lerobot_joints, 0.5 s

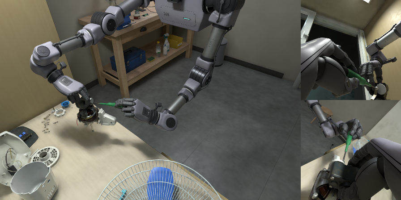R joints 72 -5 19 46 -100 -99, 630 -75 253, -5 19 -98, -32 93 19, 37, tips 16 12 125, 22 63 125, 5 66 125, -12 43 55, -28 40 51. L joints 9 -6 65 -47 62 71, 544 57 257, 51 -86 -7, -32 -12 -94, 7, tips 16 -34 124, 21 -57 125, 5 -54 124, -12 -43 56, -28 -41 50. Torso joints 512. Base. Camera 889 581 797, -54 -53 -65, -67 74 -4
{"right_j1.pos": 71.7, "right_j2.pos": -5.5, "right_j3.pos": 19.5, "right_j4.pos": 45.7, "right_j5.pos": -100.4, "right_j6.pos": -99.1, "right_grip.pos": 39, "right_thumb_x.pos": 15.6, "right_thumb_y.pos": 11.9, "right_thumb_z.pos": 124.5, "right_index_x.pos": 21.8, "right_index_y.pos": 62.5, "right_index_z.pos": 124.8, "right_middle_x.pos": 5.0, "right_middle_y.pos": 65.7, "right_middle_z.pos": 124.8, "right_ring_x.pos": -11.8, "right_ring_y.pos": 42.9, "right_ring_z.pos": 55.5, "right_little_x.pos": -27.8, "right_little_y.pos": 40.3, "right_little_z.pos": 50.7, "left_j1.pos": 8.8, "left_j2.pos": -5.8, "left_j3.pos": 65.4, "left_j4.pos": -47.5, "left_j5.pos": 62.4, "left_j6.pos": 70.9, "left_grip.pos": 7, "left_thumb_x.pos": 16.1, "left_thumb_y.pos": -33.7, "left_thumb_z.pos": 123.6, "left_index_x.pos": 21.3, "left_index_y.pos": -57.3, "left_index_z.pos": 125.4, "left_middle_x.pos": 5.0, "left_middle_y.pos": -54.2, "left_middle_z.pos": 124.5, "left_ring_x.pos": -11.8, "left_ring_y.pos": -42.6, "left_ring_z.pos": 55.8, "left_little_x.pos": -27.9, "left_little_y.pos": -40.7, "left_little_z.pos": 50.5, "t1.pos": 512.0, "forward.pos": 0.0, "left.pos": 0.0, "turn_left.pos": 0.0}

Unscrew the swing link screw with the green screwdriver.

{"right_j1.pos": 72.2, "right_j2.pos": -5.6, "right_j3.pos": 18.8, "right_j4.pos": 46.1, "right_j5.pos": -100.0, "right_j6.pos": -98.9, "right_grip.pos": 23, "right_thumb_x.pos": 19.6, "right_thumb_y.pos": 49.1, "right_thumb_z.pos": 115.1, "right_index_x.pos": 21.8, "right_index_y.pos": 53.9, "right_index_z.pos": 121.8, "right_middle_x.pos": 5.0, "right_middle_y.pos": 54.2, "right_middle_z.pos": 119.6, "right_ring_x.pos": -11.6, "right_ring_y.pos": 42.2, "right_ring_z.pos": 56.0, "right_little_x.pos": -27.4, "right_little_y.pos": 39.8, "right_little_z.pos": 50.9, "left_j1.pos": 10.0, "left_j2.pos": -4.0, "left_j3.pos": 63.4, "left_j4.pos": -46.8, "left_j5.pos": 67.1, "left_j6.pos": 66.7, "left_grip.pos": 0, "left_thumb_x.pos": 21.5, "left_thumb_y.pos": -61.1, "left_thumb_z.pos": 111.6, "left_index_x.pos": 20.4, "left_index_y.pos": -40.6, "left_index_z.pos": 118.4, "left_middle_x.pos": 5.0, "left_middle_y.pos": -42.3, "left_middle_z.pos": 117.6, "left_ring_x.pos": -11.6, "left_ring_y.pos": -42.3, "left_ring_z.pos": 56.1, "left_little_x.pos": -27.6, "left_little_y.pos": -40.4, "left_little_z.pos": 50.4, "t1.pos": 512.3, "forward.pos": 0.0, "left.pos": -0.1, "turn_left.pos": 0.0}
